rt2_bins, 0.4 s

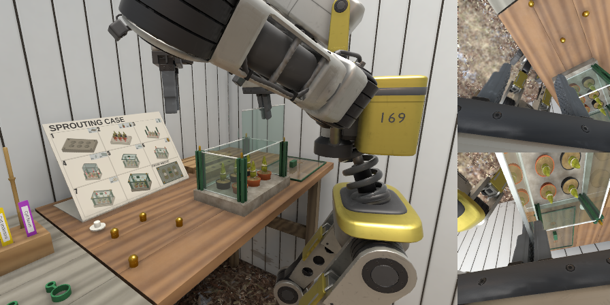R 224 -98 1072, -10 -28 -95, 94 -34 0, 4. L 349 239 1124, 0 0 -100, 44 -90 -1, 64. Base. Camera 86 687 1156, 31 -92 -25, -95 -31 -2

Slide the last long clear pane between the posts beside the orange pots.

0 128 128 122 128 128 128 255 128 128 128 128 128 128 106 128 128 128
